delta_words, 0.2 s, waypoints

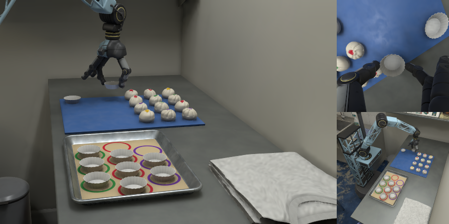R -221 430 1775, -2 100 1, -91 -2 42, 64, tips 0 -46 176, 30 118 163, 0 42 178, -30 117 163. Base. Camera 523, 1 30 95, 100 -3 0

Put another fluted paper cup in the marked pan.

R left 1 close 3t500501500i500505496m500498500r500505496 B500500500
